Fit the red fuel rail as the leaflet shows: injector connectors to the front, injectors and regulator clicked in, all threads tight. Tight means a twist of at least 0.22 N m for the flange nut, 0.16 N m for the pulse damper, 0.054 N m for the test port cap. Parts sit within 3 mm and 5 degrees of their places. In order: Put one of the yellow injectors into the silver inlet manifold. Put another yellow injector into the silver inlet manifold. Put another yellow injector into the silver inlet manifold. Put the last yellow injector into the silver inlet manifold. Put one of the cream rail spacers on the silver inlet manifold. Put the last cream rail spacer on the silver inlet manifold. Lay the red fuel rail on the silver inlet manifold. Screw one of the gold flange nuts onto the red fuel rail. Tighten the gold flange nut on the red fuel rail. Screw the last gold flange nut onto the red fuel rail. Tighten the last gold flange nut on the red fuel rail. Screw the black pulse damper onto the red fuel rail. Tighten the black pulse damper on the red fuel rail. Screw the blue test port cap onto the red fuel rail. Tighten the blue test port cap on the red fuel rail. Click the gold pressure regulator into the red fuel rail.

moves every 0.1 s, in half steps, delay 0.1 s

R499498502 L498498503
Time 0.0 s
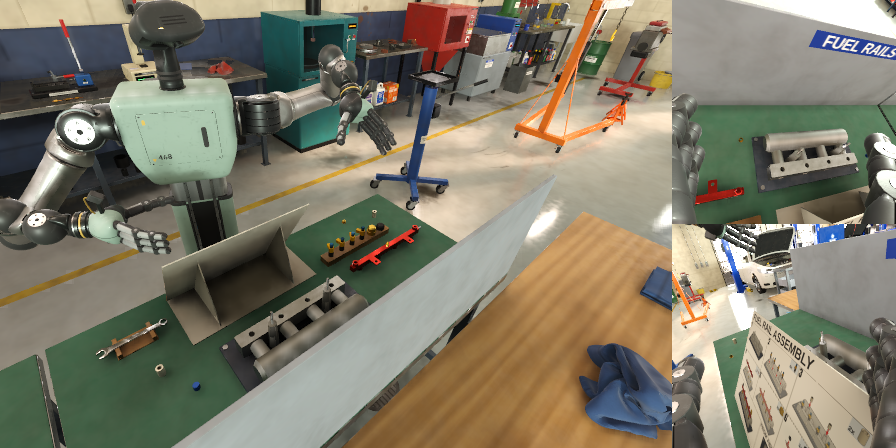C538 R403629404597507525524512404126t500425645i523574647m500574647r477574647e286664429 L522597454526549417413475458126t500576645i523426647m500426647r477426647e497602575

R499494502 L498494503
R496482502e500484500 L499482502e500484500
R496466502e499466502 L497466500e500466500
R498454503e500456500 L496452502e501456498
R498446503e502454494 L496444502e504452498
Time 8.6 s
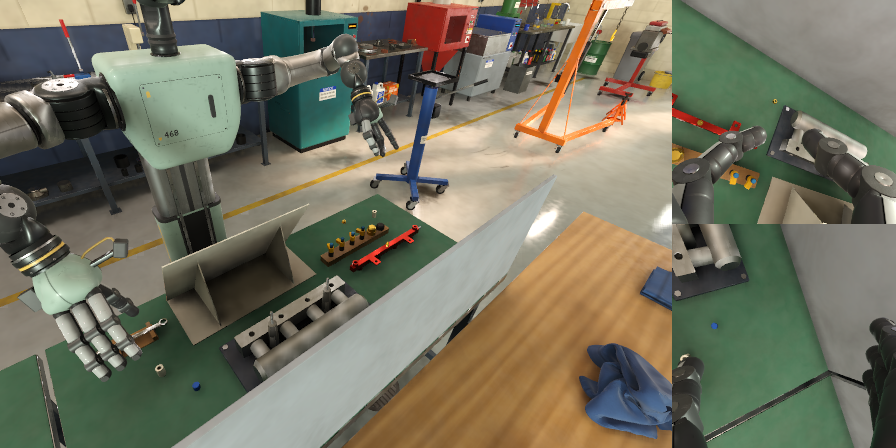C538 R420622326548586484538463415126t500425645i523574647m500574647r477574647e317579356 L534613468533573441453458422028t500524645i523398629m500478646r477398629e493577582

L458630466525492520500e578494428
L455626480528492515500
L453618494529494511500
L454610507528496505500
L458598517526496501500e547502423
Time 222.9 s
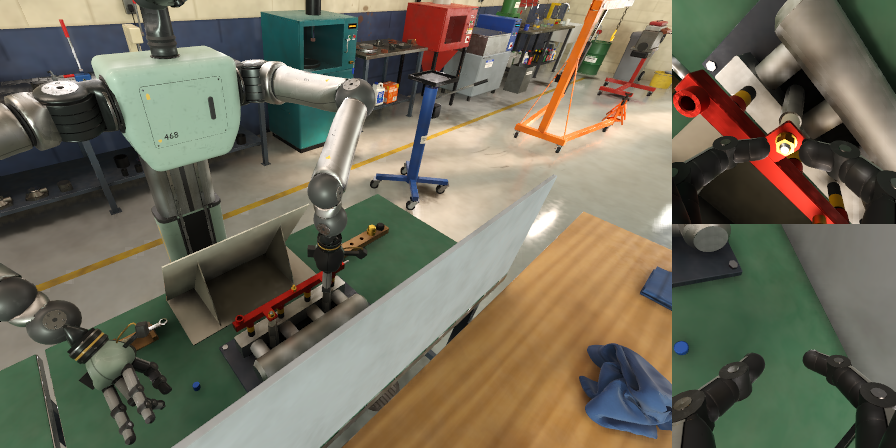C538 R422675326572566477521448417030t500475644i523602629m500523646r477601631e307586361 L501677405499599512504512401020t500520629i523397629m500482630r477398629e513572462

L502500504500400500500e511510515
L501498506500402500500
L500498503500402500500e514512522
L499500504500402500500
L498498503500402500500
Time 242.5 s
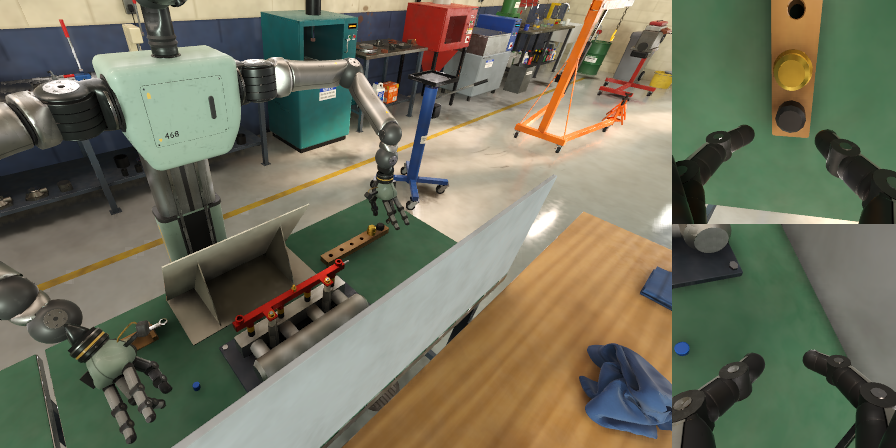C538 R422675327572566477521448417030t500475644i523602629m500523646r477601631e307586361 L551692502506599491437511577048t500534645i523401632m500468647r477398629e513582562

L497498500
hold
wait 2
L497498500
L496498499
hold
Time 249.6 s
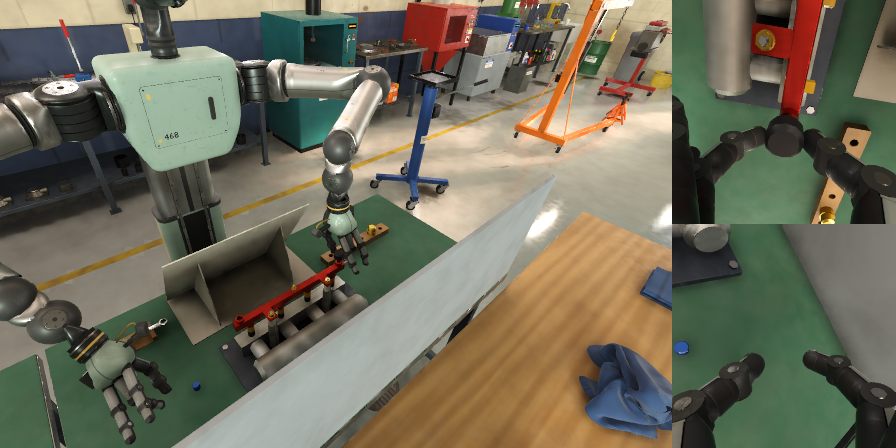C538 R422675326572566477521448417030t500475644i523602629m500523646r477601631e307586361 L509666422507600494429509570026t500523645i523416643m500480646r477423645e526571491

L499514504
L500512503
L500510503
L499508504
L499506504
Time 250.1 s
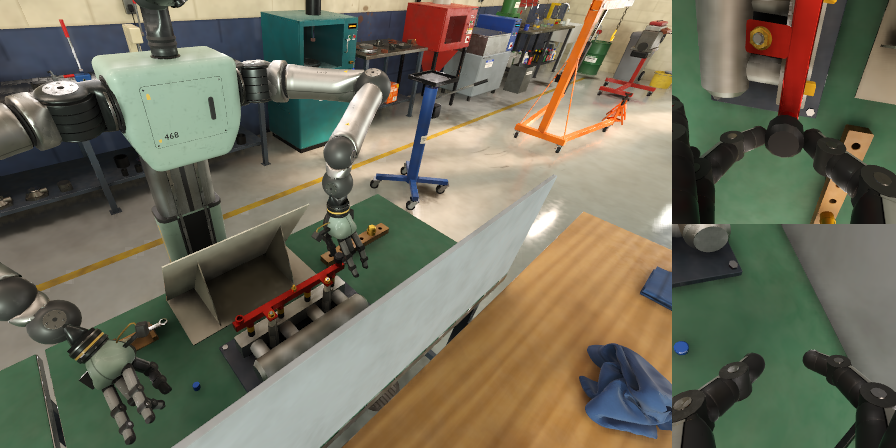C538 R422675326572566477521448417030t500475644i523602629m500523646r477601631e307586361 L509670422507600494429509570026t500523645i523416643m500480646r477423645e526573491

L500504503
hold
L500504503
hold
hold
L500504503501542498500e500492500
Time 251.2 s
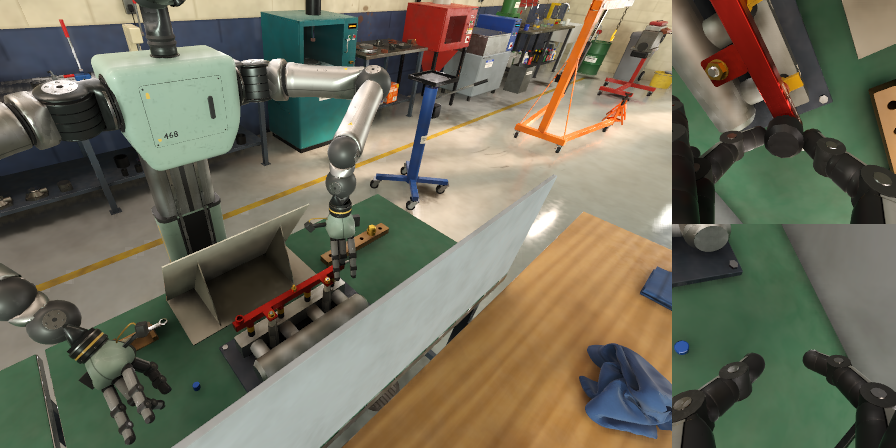C538 R422675327572566477521448417030t500475644i523602629m500523646r477601631e307586361 L509670422503599490490510599026t500523644i523416643m500479646r477423645e527570494

L500504503500600500500e498488496
L500504503500604500500
L500504503500602500500
L500504503500602500500e494484481
L500504503500602500500
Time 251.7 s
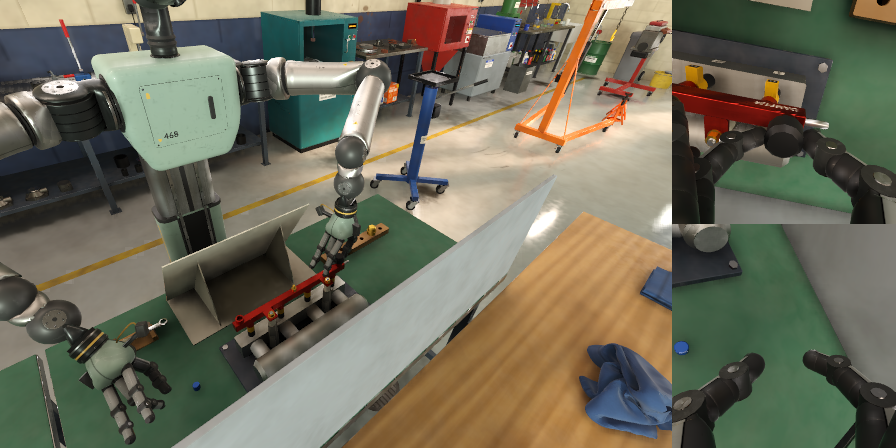C538 R422675326572566477521448417030t500475644i523602629m500523646r477601631e307586361 L509671422495600492575509565026t500522644i523416643m500479646r477423645e526567494

L500504503500604500500
L499504502500602500500e487480464
L499504502500602500500e488492465
L499504502500604500500
L498504503500604500500e490504469
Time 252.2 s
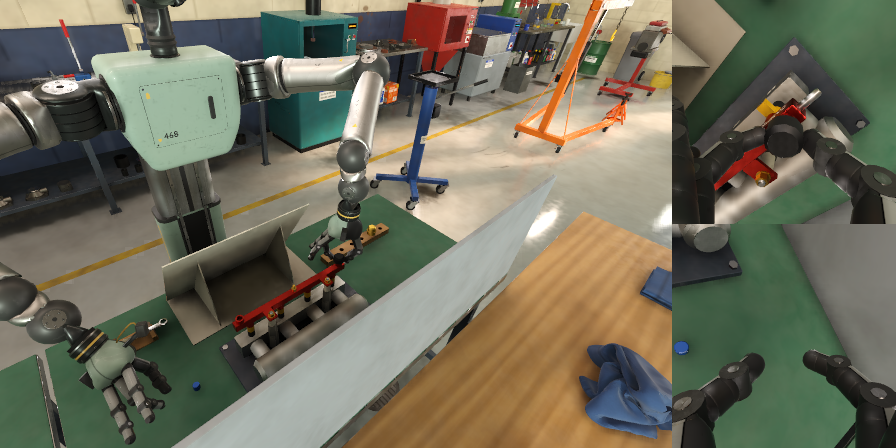C538 R422675326572566477521448417030t500475644i523602629m500523646r477601631e307586361 L509671422491600500597509476026t500522644i523416643m500479646r477423645e524562487

L498504503500604500500
L498504503500602500500e489500470
L498504503500602500500e491506474
L498504503500604500500
L498504503500604500500e492502480
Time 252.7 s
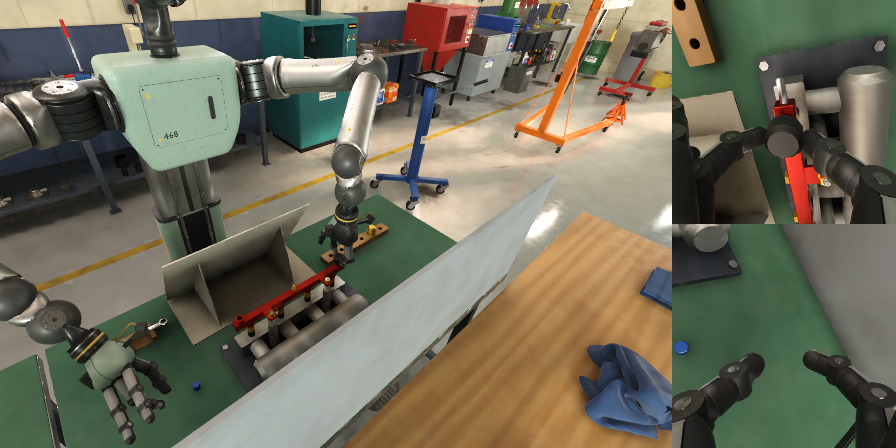C538 R422675326572566477521448417030t500475644i523602629m500523646r477601631e307586361 L509671422495600507535509407026t500522644i523416643m500479646r477423645e521561481

L498504503500602500500
L498504503500602500500
L498504503500600500500e492490487
L498504503500602500500e500504497
L499504504500602500500t500479492m500531487
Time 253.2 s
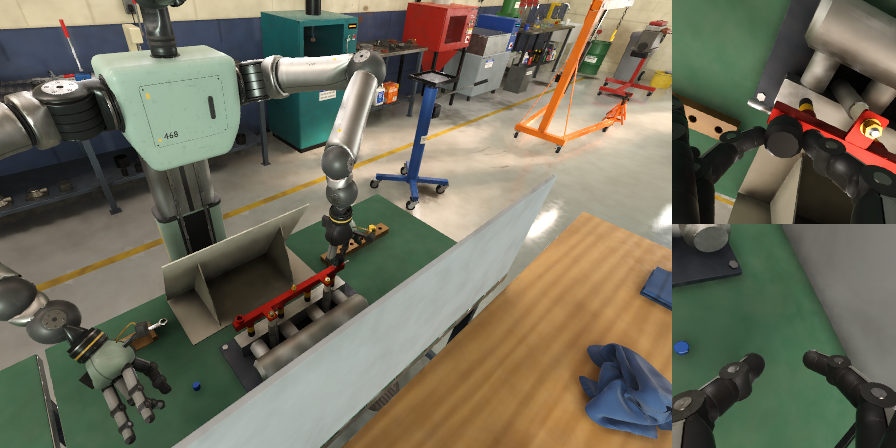C538 R422675326572566477521448417030t500475644i523602629m500523646r477601631e307586361 L508671422504600508444509418026t500522644i523416643m500479646r477423645e519559477

L499504504500602500500e506508509
L499504504500602500500
L499504504500602500500
L499504504500598500500
L499504504500560500500
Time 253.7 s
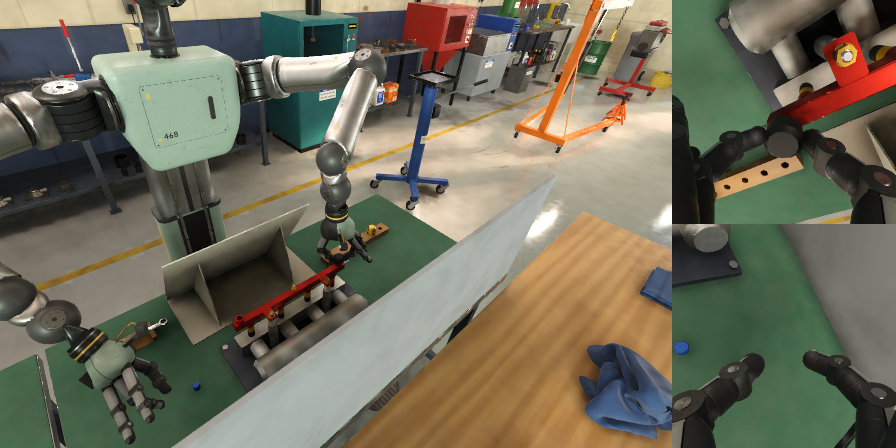C538 R422675326572566477521448417030t500475644i523602629m500523646r477601631e307586361 L508671422509600501400509498026t500522644i523416643m500479646r477423645e520558480

L499504504500522500500
hold
Lt500480492m500530487
Lt500485495i500497498m500523491
Lt500495499i500499499m500508498
Lt500501500i500499500m500500501
L500504503m500499500
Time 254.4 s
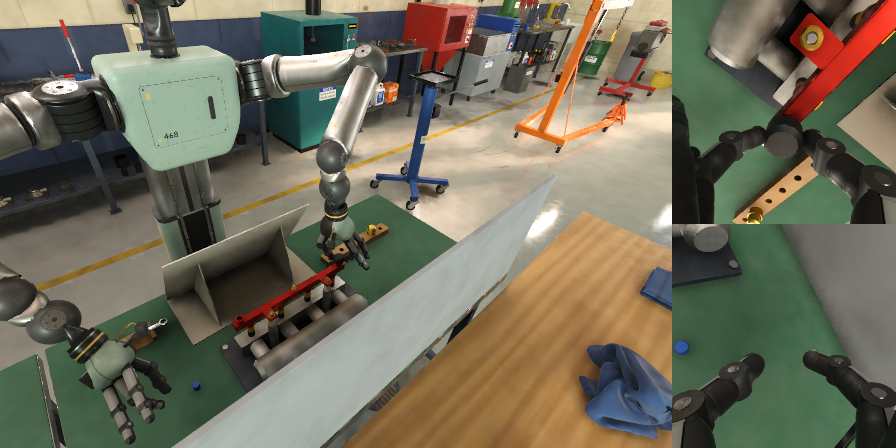C538 R422675326572566477521448417030t500475644i523602629m500523646r477601631e307586361 L508671422510600499404510525027t500522644i523417643m500478646r477423645e520557481

Lt500501500i500498499
Lt500501500m500500499
Lt500503500i500497498m500498500r500495498
Lt500505500i500497498m500496500
hold
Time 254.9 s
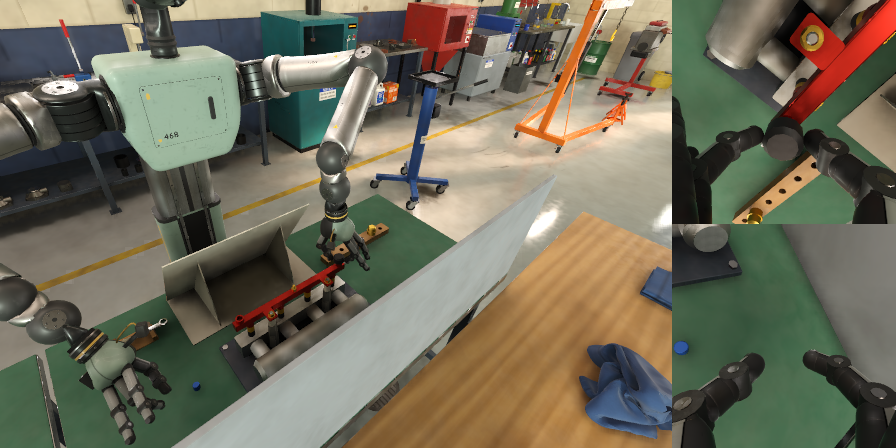C538 R422675326572566477521448417030t500475644i523602629m500523646r477601631e307586361 L508671422510600499404510525032t500526645i523415643m500476647r477420644e520557481

Lt500502500i500493496r500491495
Li500491494r500487492
L500498503497500500500i500487491r500485490
L500496503i500490492r500488491
L500494503497500498500i500492493r500492494
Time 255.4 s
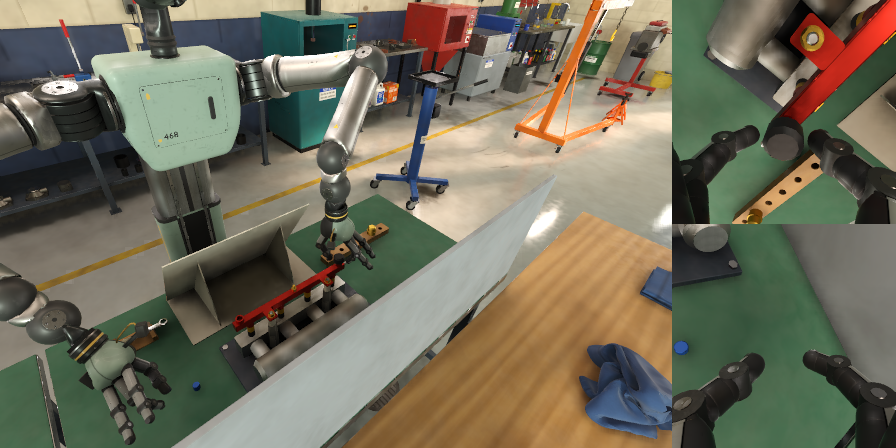C538 R422675326572566477521448417030t500475644i523602629m500523646r477601631e307586361 L508671422510600498404510525038t500529645i523405636m500473647r477405635e520557481

L500494503497494498500i500493494r500495496
L500496503498458499500t500501500i500493494r500497498
L500498503500420500500i500496496
L499500502500402500500
L500500503500400500500
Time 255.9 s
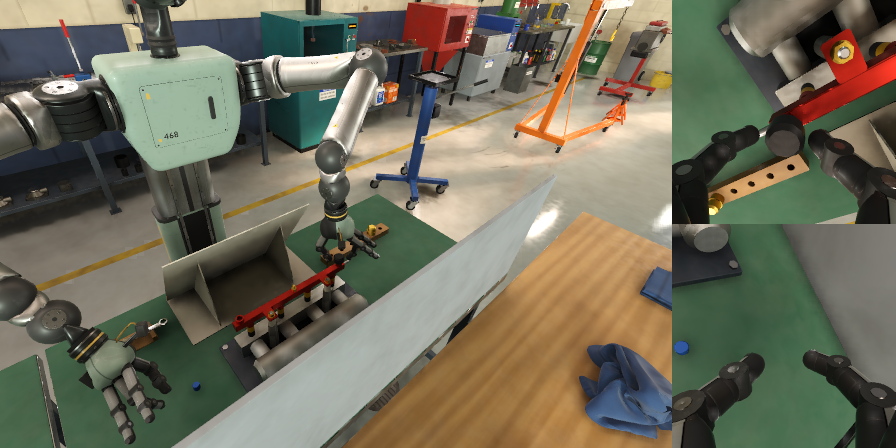C538 R422675326572566477521448417030t500475644i523602629m500523646r477601631e307586361 L509670422511599501402511485039t500529645i523398630m500473647r477397629e521558481

L500500503500400500500i500499499
L500500503500400500500e500516490
L502498501500398500500
L502498501500400500500
L499498502500400500500
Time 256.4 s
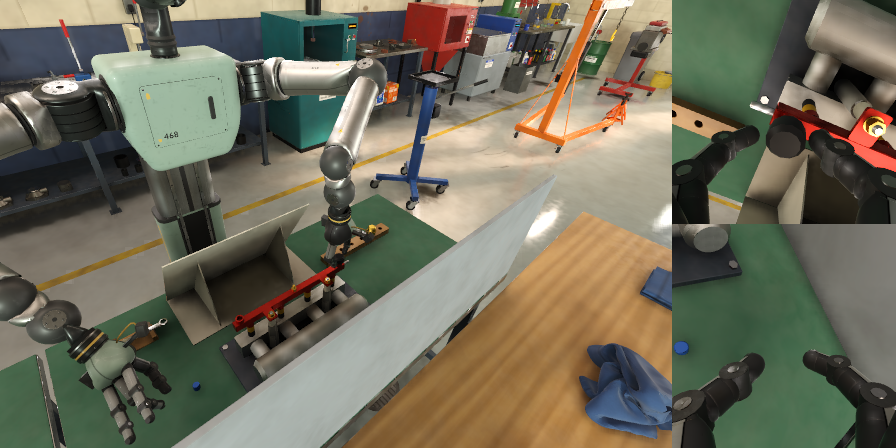C538 R422675326572566477521448417030t500475644i523602629m500523646r477601631e307586361 L509670422505599509456510411039t500529645i523397629m500473647r477398630e521564479

L500500503500400500500e504506505
L502500504498400499500e503500507
L502498504500400500500
L502498504499398502500
L500500503499398502500e512518525
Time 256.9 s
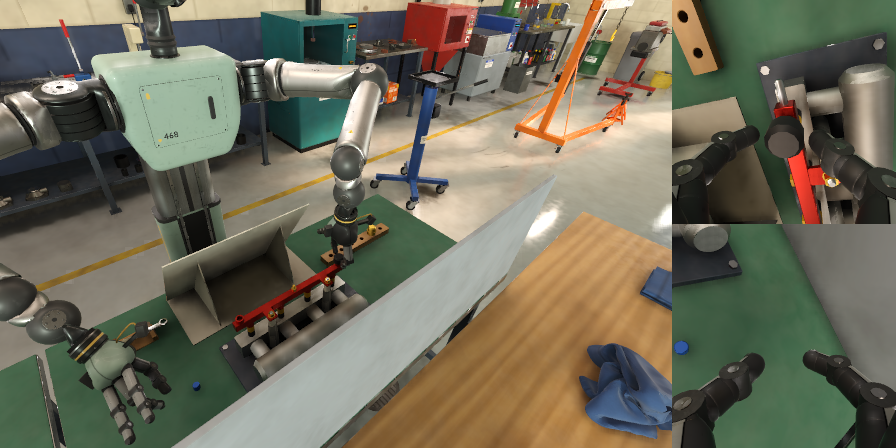C538 R422675326572566477521448417030t500475644i523602629m500523646r477601631e307586361 L509670422495599509548510413039t500529645i523397629m500473647r477398630e523567481

L501500506500400500500e506500519
L499500504500400500500
L499498504500402500500
L499498504500400500500
L500498503500398500500e509516529
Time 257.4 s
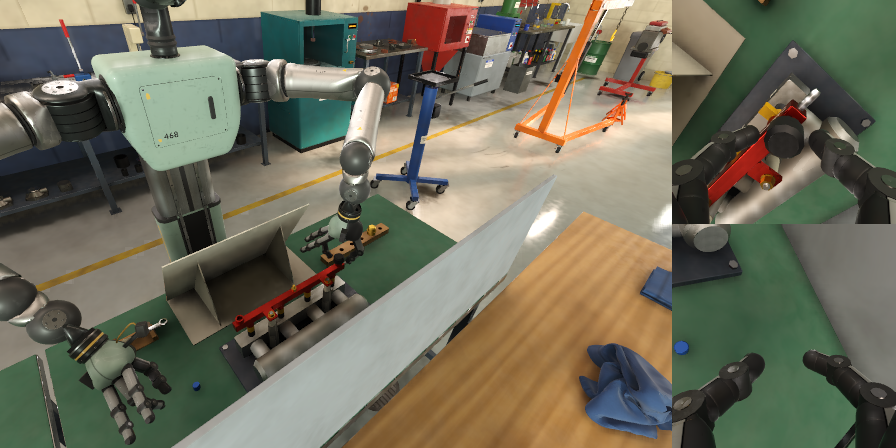C538 R422675326572566477521448417030t500475644i523602629m500523646r477601631e307586361 L509670422490599500599510489039t500529645i523397629m500473647r477398630e525571489

L499500504500400500500
L500498503500400500500
L499500504499402502500
L499500504499400502500e505512518
L499500504500408500500
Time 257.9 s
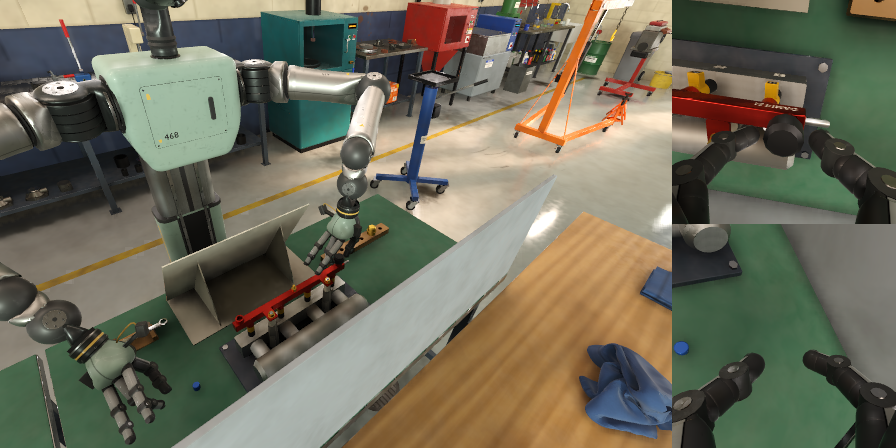C538 R422675326572566477521448417030t500475644i523602629m500523646r477601631e307586361 L509671423493599491566511575039t500529645i523397629m500473647r477398630e527576497

L499498502498444499500
L498500503500480500500
L499498502500496500500
hold
hold
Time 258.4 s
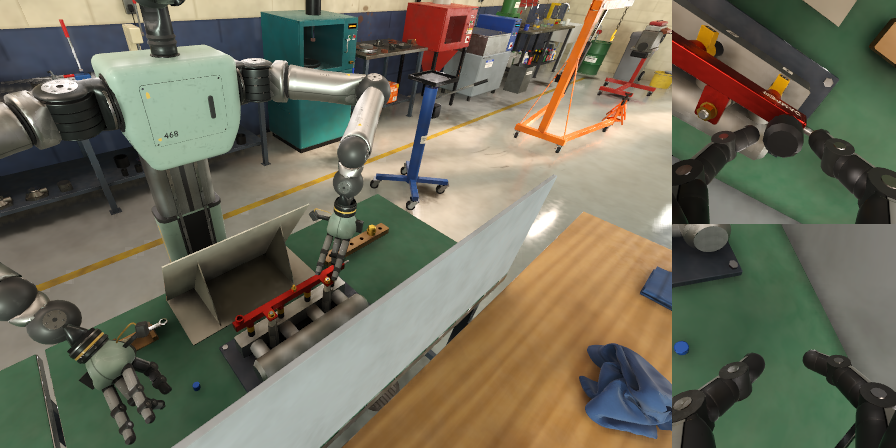C538 R422675326572566477521448417030t500475644i523602629m500523646r477601631e307586361 L509671422497599489536511593039t500529645i523397629m500473647r477398630e528578498

L499498502t500499500m500502500
Lt500496500m500505500
L499496502m500505500
Lt500496500m500505500
Lt500496500m500505500
Lt500496500
Lt500497499m500507498
L500500503500508500500t500488496i500504504m500520492r500502502
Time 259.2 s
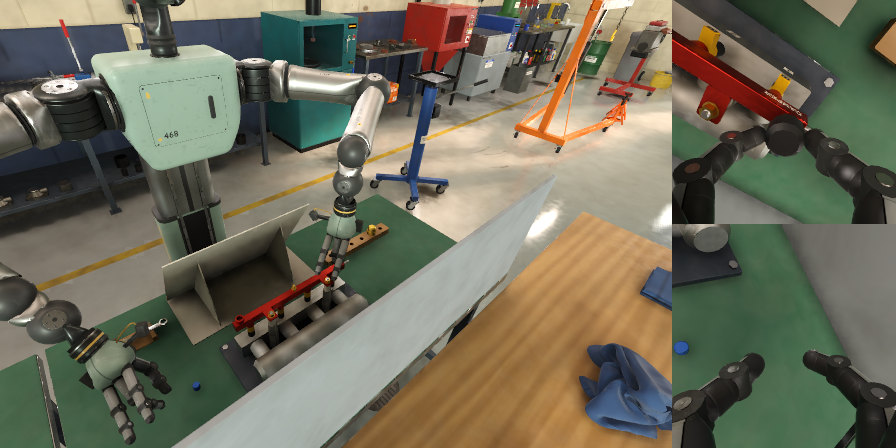C538 R422675326572566477521448417030t500475644i523602629m500523646r477601631e307586361 L509670422497599489536511593029t500525645i523397629m500478647r477398630e528577498

L500500503500546500500t500480492i500506505m500531485r500506505
L500500503500586500500t500479492i500506505m500533484r500508506
L500498503500604500500t500478491i500506505m500533483r500507506e497482480
L500498503500608500500i500506505r500506505
L500498503500606500500i500507505m500533484r500507504
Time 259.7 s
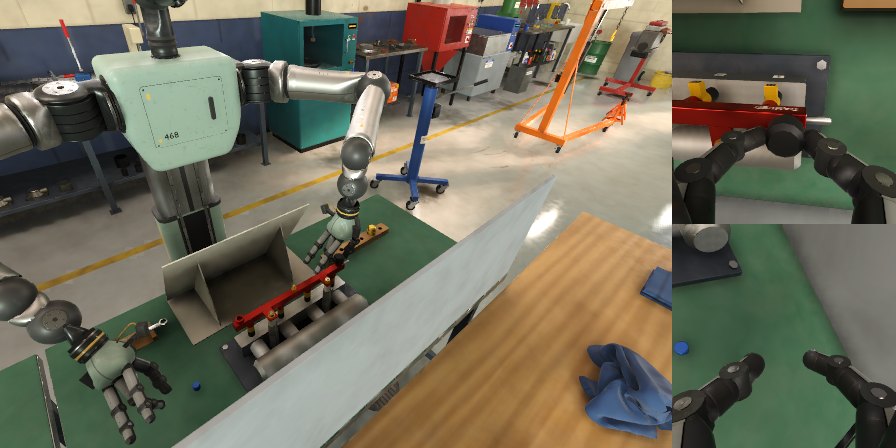C538 R422675326572566477521448417030t500475644i523602629m500523646r477601631e307586361 L509671422491599494584511553025t500523644i523404635m500480646r477406636e527575496

L499498502500608500500t500479492e493478465
L499498502498608499500
L499498502498608499500i500505503r500498499
L499498502500608500500e486474461
L500498503501608498500i500505503m500532484
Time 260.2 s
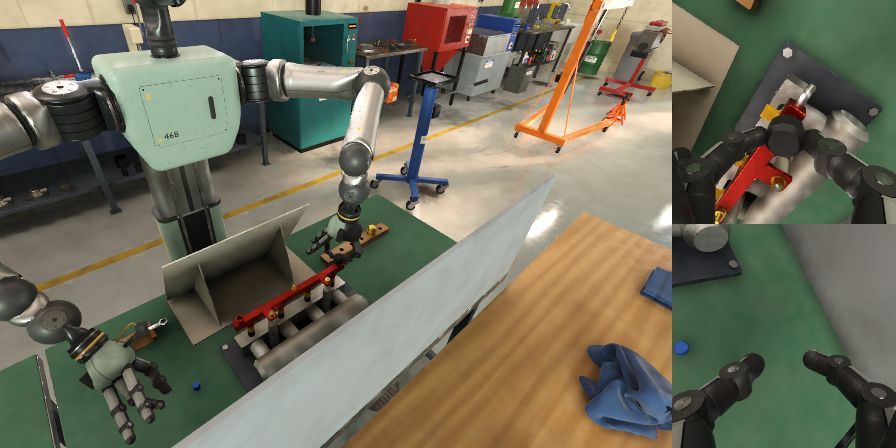C538 R422675326572566477521448417030t500475644i523602629m500523646r477601631e307586361 L509671422490599504589510455025t500523644i523412641m500480646r477415642e525570488

L499498502500608497500
L499498502498608499500
L500498503500606500500i500502501e485474472
L500498503500606500500
L499498502500608500500
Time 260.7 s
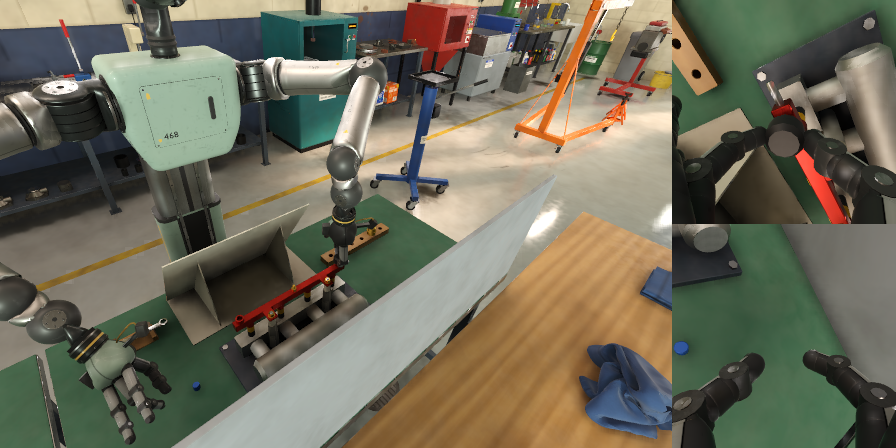C538 R422675326572566477521448417030t500475644i523602629m500523646r477601631e307586361 L508671422499600510508510401025t500523644i523417643m500480646r477412640e521563479

L498498503500610500500t500480492i500502501
L498498503500610500500e497490498
L499498504498606499500
L499498504500606500500e506502512
L498498503500608500500
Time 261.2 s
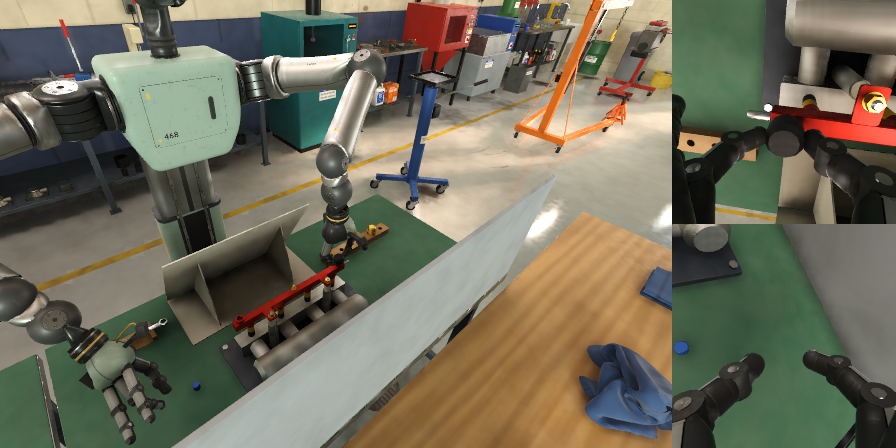C538 R422675326572566477521448417030t500475644i523602629m500523646r477601631e307586361 L508671422509599505419510442025t500523644i523418644m500480646r477412640e519558478

L498498503500608500500
L499498504500602500500
L499498502500564500500
L499498502
hold
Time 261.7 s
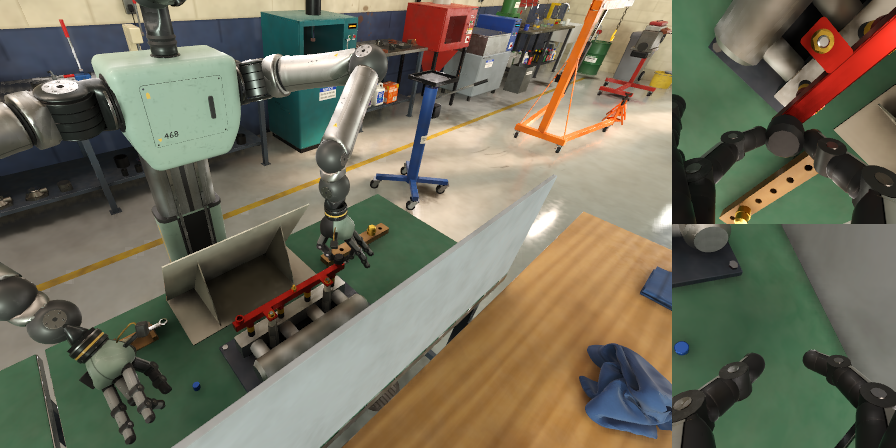C538 R422675326572566477521448417030t500475644i523602629m500523646r477601631e307586361 L508671422511599498402511517025t500523644i523418644m500480646r477412640e520556481

hold
Lt500489497m500517494
Lt500499500m500501500
Lt500501500m500499500
hold
Lt500501500
Lt500501500m500500499
Lt500504500m500497500
Lm500497500
Li500499499r500499499
Lt500501500i500489493m500497500r500493495
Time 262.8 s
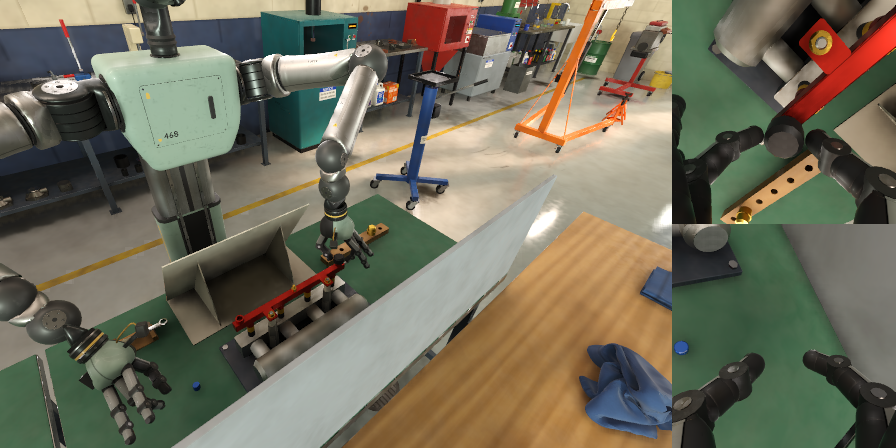C538 R422675326572566477521448417030t500475644i523602629m500523646r477601631e307586361 L508671422511599498402511516034t500527645i523418644m500475646r477412640e520556481

Li500486492m500498500r500491493
Li500487491r500492494
Li500489492
Lt500501500i500492493r500490492
L500498503500478500500
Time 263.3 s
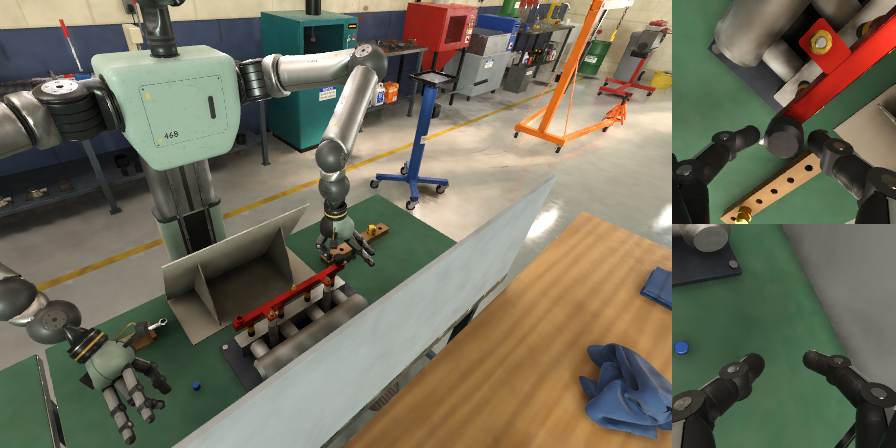C538 R422675326572566477521448417030t500475644i523602629m500523646r477601631e307586361 L508671422511599498402511516038t500528645i523403634m500473646r477406637e520556481

L500498503500438500500i500498498r500493494
L500500503500408500500i500498498r500496496
L500500500500400500500
L500498503500400500500r500497497
L500498503500400500500r500497498
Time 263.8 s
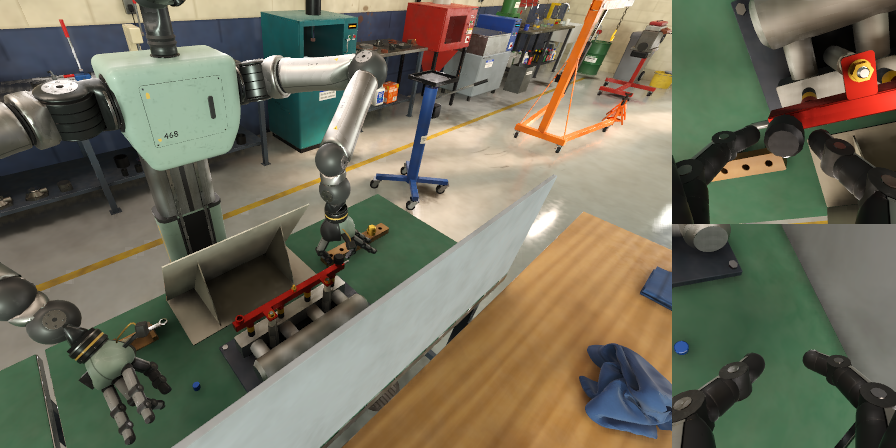C538 R422675326572566477521448417030t500475644i523602629m500523646r477601631e307586361 L508671422510599504410510458038t500529645i523402633m500473646r477400632e520560479

L500498503500400500500i500497498e502518497
L500500503500400500500
L502498501498400499500i500496496
L502500504500400500500e505520506
L502500504500400500500e502502504
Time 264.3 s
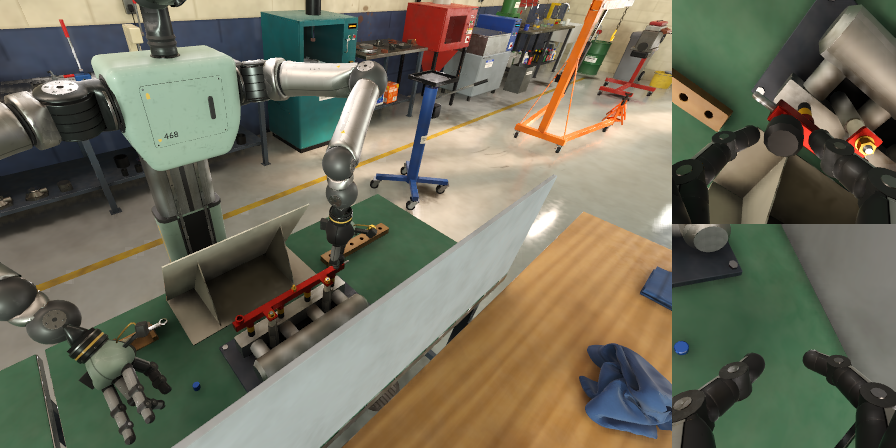C538 R422675326572566477521448417030t500475644i523602629m500523646r477601631e307586361 L508671422502600510482510402039t500529645i523400631m500473646r477398629e522566479

L500498503500400500500
L500498503500400500500
L501500506499398502500e510518524
L502498504500400500500
L500498503500400500500
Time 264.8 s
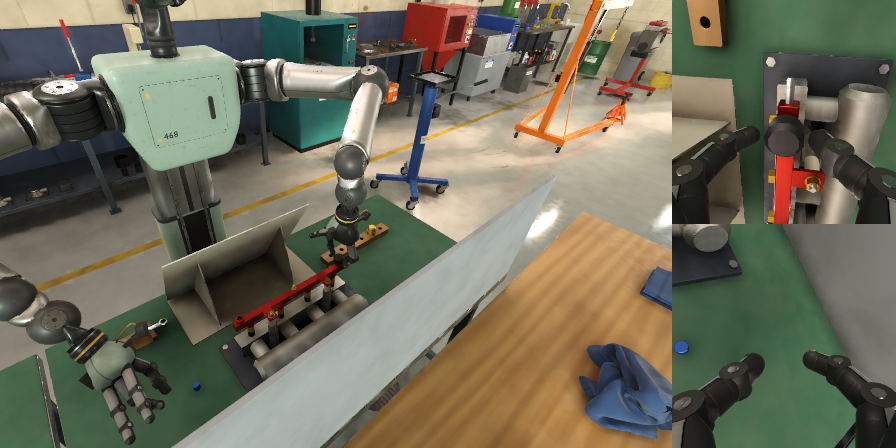C538 R422675326572566477521448417030t500475644i523602629m500523646r477601631e307586361 L509671422492599507570510429039t500529645i523398629m500473646r477398629e524569484

L499500504500400500500
L501500506500400500500
L499498504500400500500
L499498504500400500500e507514525
L499500504497400500500
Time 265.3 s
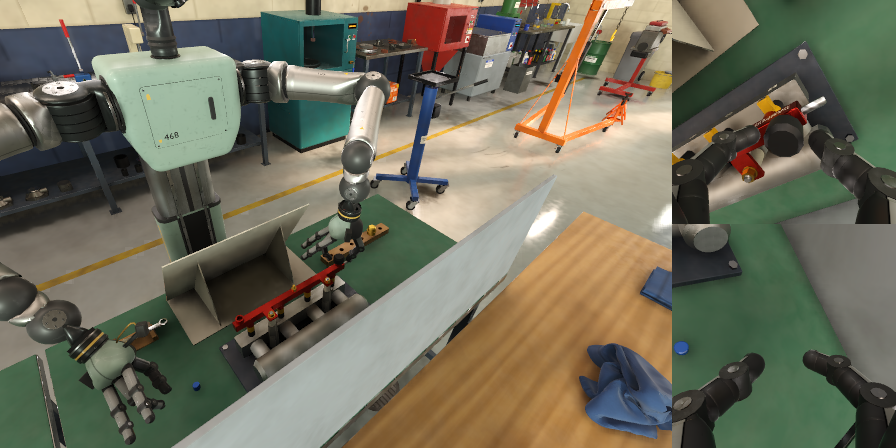C538 R422675326572566477521448417030t500475644i523602629m500523646r477601631e307586361 L509671422490599498598510516039t500529645i523398629m500473646r477398629e527575492

L498500503497400500500
L499498502500400500500
L499498502500400500500e501510506
L498500503500422500500
L498498503500464500500
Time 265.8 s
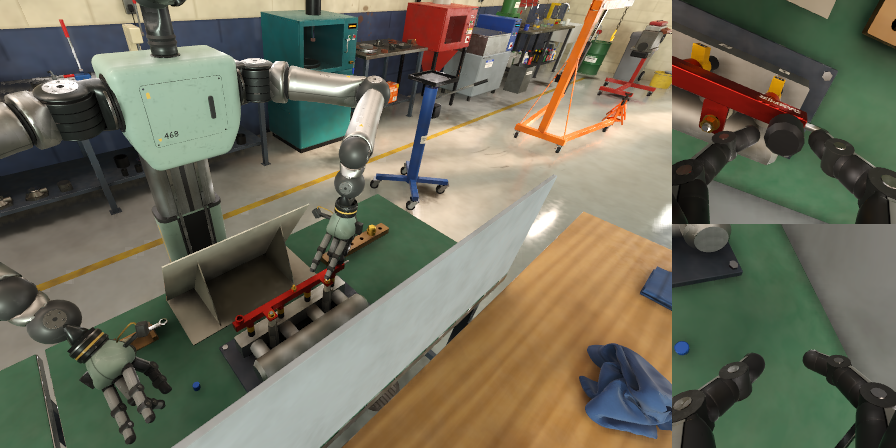C538 R422675326572566477521448417030t500475644i523602629m500523646r477601631e307586361 L509671422496599490543511590039t500529645i523398629m500473646r477398629e528579498

L500498503
hold
L500500503499500502500
hold
L499498502500500500500
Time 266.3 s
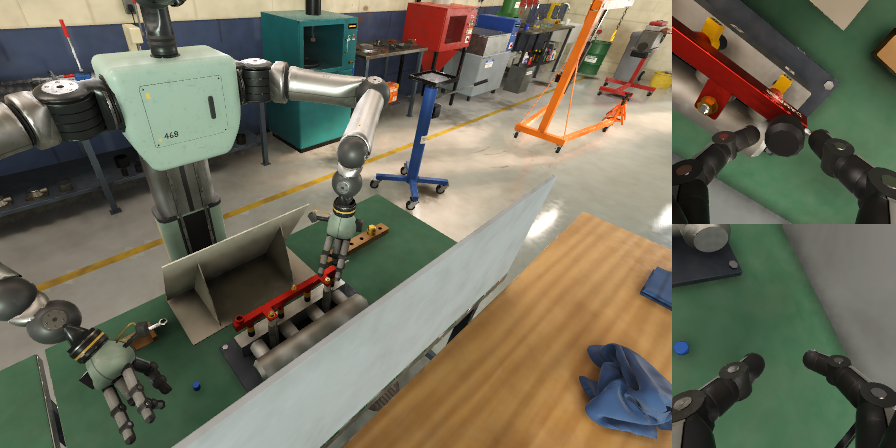C538 R422675326572566477521448417030t500475644i523602629m500523646r477601631e307586361 L509671422497599489528511595039t500529645i523398629m500473646r477398629e528580498

L498498503t500497500m500503500
Lt500496500m500505500
hold
Lt500496500m500505500
Lt500496500m500505500
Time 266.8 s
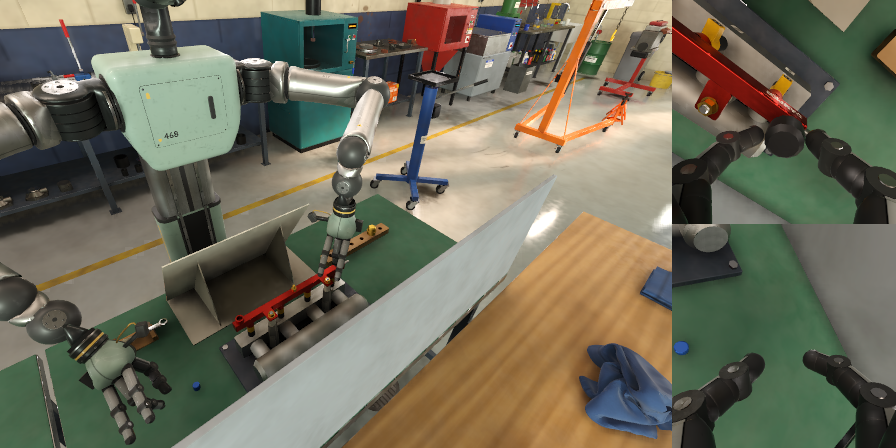C538 R422675326572566477521448417030t500475644i523602629m500523646r477601631e307586361 L509671422497599489528511595032t500526644i523398629m500477646r477398629e528580498

Lt500499500m500499500
Lt500493498i500502502m500513496r500502502
Lt500484494i500505504m500525489r500506505
L500498503500524500500t500478491i500506505m500534483
L500498503500568500500i500506505r500506505
L500498503498598499500t500478492i500506505m500533484r500506505
L500498503498606499500i500507505r500507505e498480482
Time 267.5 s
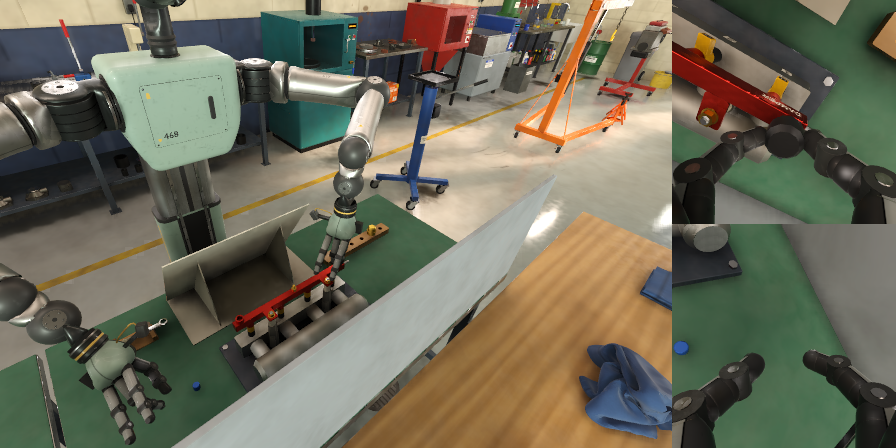C538 R422675326572566477521448417030t500475644i523602629m500523646r477601631e307586361 L509671422495599490550511586026t500523644i523403634m500480646r477403634e528579498

L500498503500608500500i500507504r500507505
L499498502500608500500i500507504
L499498502498608499500i500507504r500505503
L499498502498606499500i500507504r500503502e489478463
L499498502501608498500t500479492i500507504r500503502
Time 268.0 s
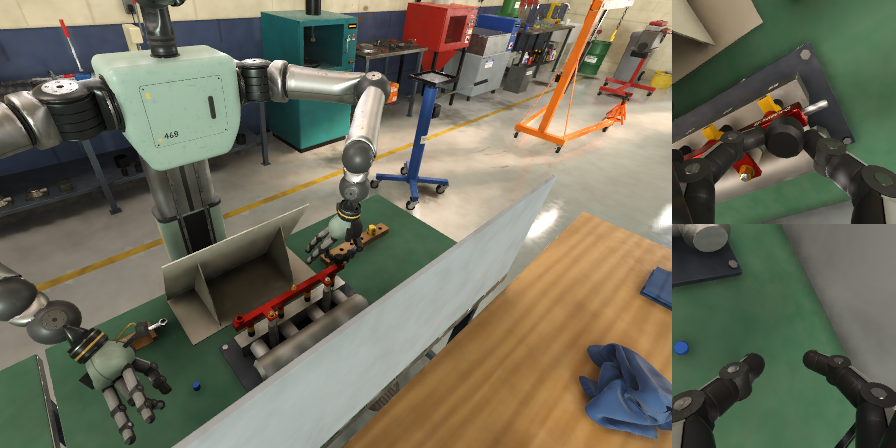C538 R422675326572566477521448417030t500475644i523602629m500523646r477601631e307586361 L509671422489599498599511502025t500523644i523413640m500480646r477412640e526575492

L499498502501608498500i500507503r500502501
L499498502500608500500
L499498502500608500500e485474465
L498498503500608500500r500501501
L498498503500608500500
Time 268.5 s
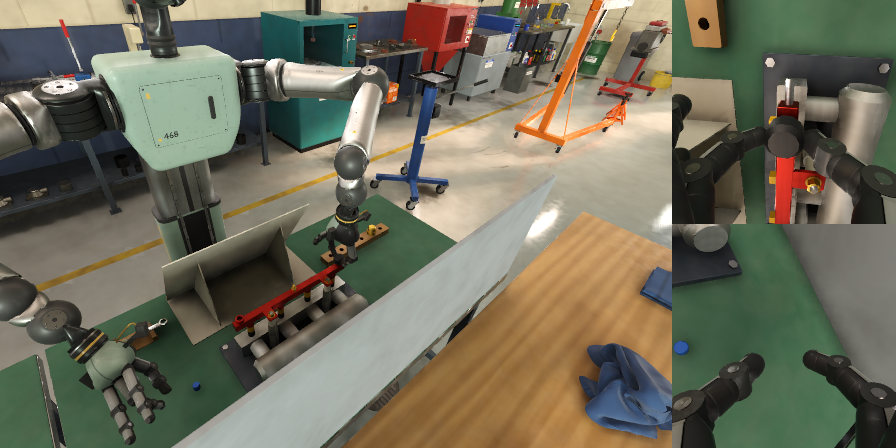C538 R422675326572566477521448417030t500475644i523602629m500523646r477601631e307586361 L509671422494600508554510416025t500523644i523423645m500480646r477415642e523568482

L498498503500610500500
L498498503500608500500m500532485r500497498
L498498503500606500500e491474489
L497498505500606500500
L497498505500608500500
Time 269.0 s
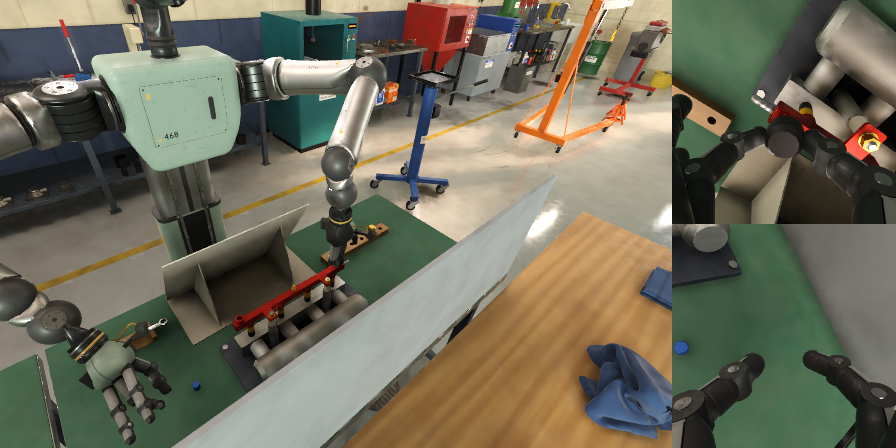C538 R422675326572566477521448417030t500475644i523602629m500523646r477601631e307586361 L508671422504600509457510410025t500523644i523423645m500480646r477414642e520562478

L497498505500608500500t500480492r500501500e503494510
L498498506500608500500
L499498504499608502500m500532485r500502501
L499498504500582500500r500504502
L499498504500540500500
